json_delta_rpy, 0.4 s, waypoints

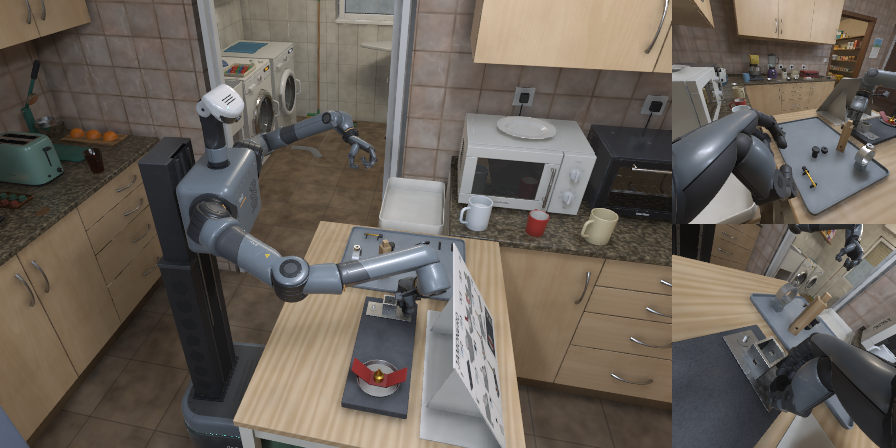R 638 -203 54, 0 1 -100, -32 95 1, 24, tips 18 26 124, 25 64 125, 6 68 125, -13 40 66. L 465 325 221, -1 -66 -75, -98 17 -13, 12, tips 17 -26 108, 26 -66 109, 6 -44 74, -13 -40 66. Base. Camera 551 -1179 1005, -10 82 -56, 99 12 0

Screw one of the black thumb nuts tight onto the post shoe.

{"right": {"position": {"x": -1.8, "y": -1.5, "z": 0.2}, "rotation": {"roll": -0.5, "pitch": -0.1, "yaw": -46.6}, "grip": 0.03, "thumb": {"thumb_x": 0.8, "thumb_y": 16.3, "thumb_z": -4.1}, "index": {"index_x": -1.0, "index_y": -6.7, "index_z": -2.3}, "middle": {"middle_x": 0.0, "middle_y": -7.4, "middle_z": -2.7}, "ring": {"ring_x": 0.0, "ring_y": 0.0, "ring_z": -3.0}}, "left": {"position": {"x": -1.5, "y": -0.9, "z": 0.9}, "rotation": {"roll": 0.0, "pitch": -0.1, "yaw": 0.0}, "thumb": {"thumb_x": -0.1, "thumb_y": -0.1, "thumb_z": 0.0}, "index": {"index_x": -0.4, "index_y": -0.1, "index_z": -0.1}, "middle": {"middle_x": 0.0, "middle_y": 0.0, "middle_z": 0.1}, "ring": {"ring_x": -0.2, "ring_y": 0.4, "ring_z": -0.5}}, "base": {"forward": 0.2, "left": 0.0, "turn_left": 0.0}}
